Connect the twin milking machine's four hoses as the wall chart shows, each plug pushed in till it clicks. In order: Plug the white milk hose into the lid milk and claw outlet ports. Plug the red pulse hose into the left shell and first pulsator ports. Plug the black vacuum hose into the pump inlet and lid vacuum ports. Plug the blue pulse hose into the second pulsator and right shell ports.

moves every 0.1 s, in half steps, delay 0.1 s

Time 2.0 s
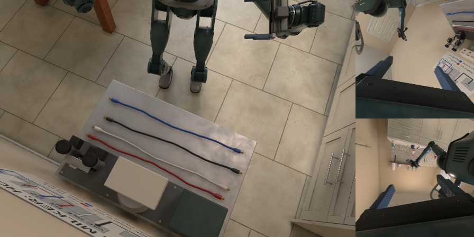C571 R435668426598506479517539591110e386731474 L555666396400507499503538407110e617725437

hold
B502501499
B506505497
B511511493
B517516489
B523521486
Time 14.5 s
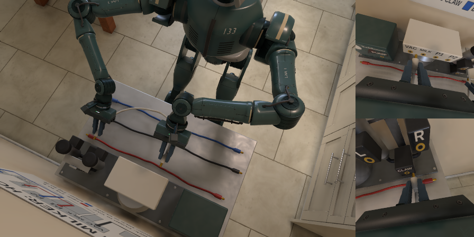C571 R415751318471570435409500541015e409691423 L489716287472571435408500540015e579669316

hold
R500500500
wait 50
R503508495503498500500 L493508500
R508520489 L484518501
R515534482504498498500 L476532500
R517540475 L470538498
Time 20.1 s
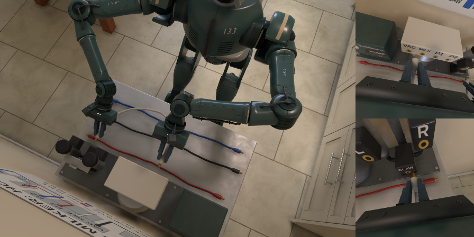C571 R416754317472571436408500540015e409691421 L487719287472571435408500540015e578670316

R516536474504498498500 L470534494
R509526477 L476524493
R501514481 L484512488
R495504482 L490504486
R494498481 L493500483
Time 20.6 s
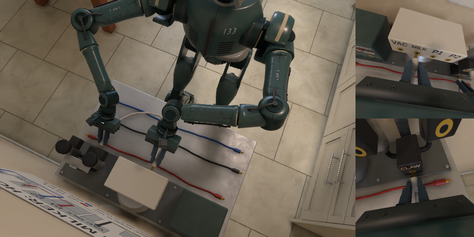C571 R418761311473573437408500539015e411694413 L481725285472571435408500540015e571675316

R493498483 L494498484
R492498484 L497498480
R489498480499500502500 L496498475
R489496480498500503500 L495498472496498502500
R487494476 L496498470
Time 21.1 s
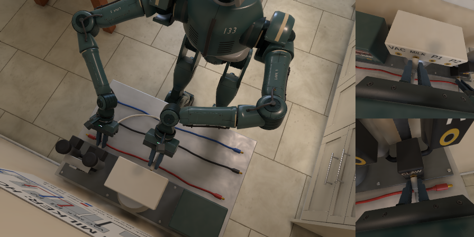C571 R417760308473574438408500539015e412694410 L480725282471571436409500541015e570675316

R487494474493500503500 L496496468
R485494472493500503500 L496496468494496501500
L498496472
R489494480
hold
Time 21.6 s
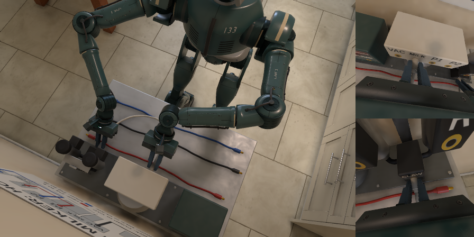C571 R417760307473573438408500539015e413695409 L479725281472571436409500541015e569676317

hold
R495496489496500502500 L499498484496498502500
R500498497497500500517e498490503 L501498496497498500517
R501500498e499494502 L501500498
L500502500499500502500
L500500503
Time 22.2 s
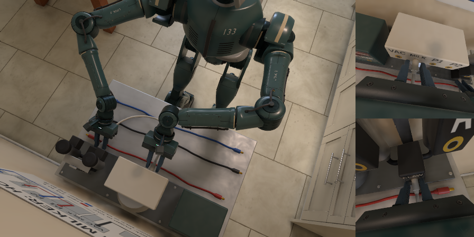C571 R417760306473573437408500539032e413694408 L479725281472571435408500540032e569675316

R499498502
hold
L500498500
R502492504 L502490504
R505482511 L506482512
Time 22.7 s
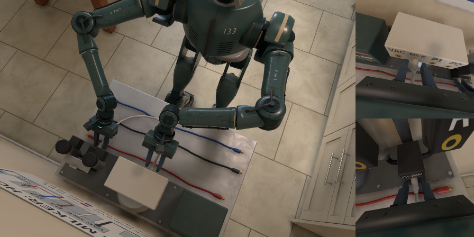C571 R417760306473573437408500539032e413694409 L479725281472571435408500540032e569675316

R508468520 L515470520500498500500
R506460526502504501500 L523462523500494500500
R504462530502510501500 L542466517500488500500
R498468530500518500500 L560478505500480500500
R492480529499526502500 L580496490500472500500
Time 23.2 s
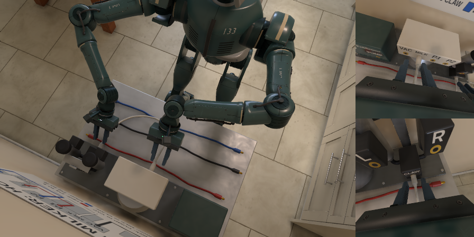C571 R418752313470573439410499544032e411690414 L486717285475570433406500535032e573671316

R486488527499532502500 L594510481500464500500
R484496526499536502500 L601518475500460500500
R482498526499536502500 L599520477500460500500
R482500526500536503500 L597526478500462497500
R483500527502538501500 L594538478500464497500
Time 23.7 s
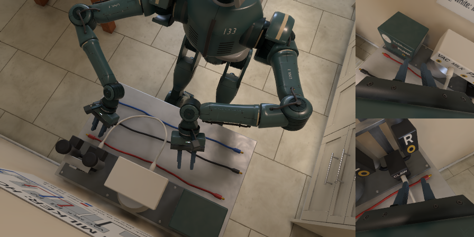C571 R414749320452571449427500568032e411690414 L511720280498570429400499503032e585670315

R483500527499538502500 L591554479500464500500
R482500529499538502500 L587566481500466500500
R482500529499536502500 L583574483500468500500
R483498527500536503500 L580578483500468500500
R485500524500538503500 L578580484500468500500
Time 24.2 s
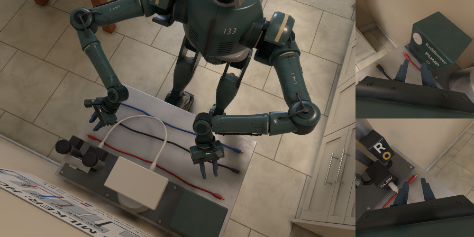C571 R410749328437570467454500589032e412692411 L534736275520570431404500472032e595677313

R486504517499538502500 L567574481500468500500
R485510507500538500500 L549564479500466500500
R485516497502536501500 L531552477500464500500
R488518486502532501500 L511536478500466500500
R491518481500530500500 L498526479500470500500
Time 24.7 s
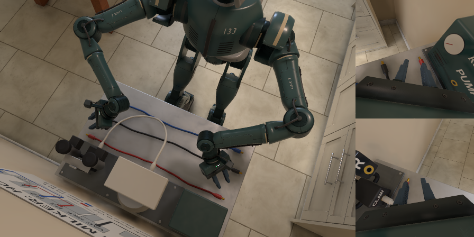C571 R406751330429569490486500599032e415694403 L548753269540570441417500444032e596687313

R496514485500522500500 L493514483500478500500
R497510490500514500500 L494510491500486500500
R498504496 L496504495500492500500
L498502499500498500500
hold
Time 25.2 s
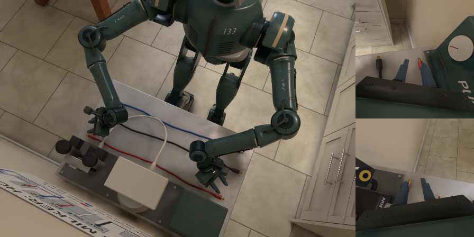C571 R405754327428570501501500600032e420697395 L546756266549570448427500432032e588691313

hold
R499506492 L497504493
R499512484 L495510487
R498522474500502500500 L492520477500498500500
R499526467 L488526472
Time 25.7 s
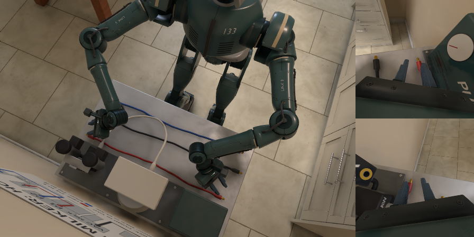C571 R405756324428570501501500600032e422698392 L545759264549570448427500432032e585693313

R499530470 L488530475
R499532480 L491532481
R500532490 L495530489
R501528496 L500526497
R500520500 L500518500
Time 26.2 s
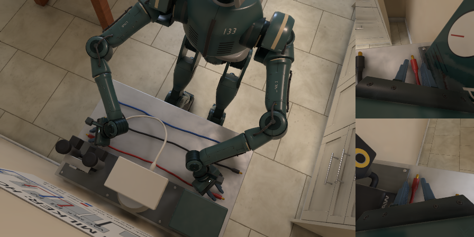C571 R405763319428570501501500600032e426702388 L544766260549570448427500431032e581697314

R500512500 L500510500
hold
R500502500 L500502500
hold
R500502500500500500500
R500502500500500500468 L500500500500500500468
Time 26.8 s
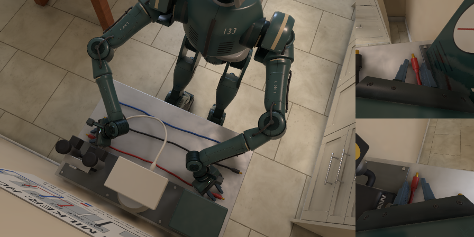C571 R405765319428569501501500600032e427703388 L544768260549570448427500431032e580698314

L500502500
hold
L500504500
hold
L504504498
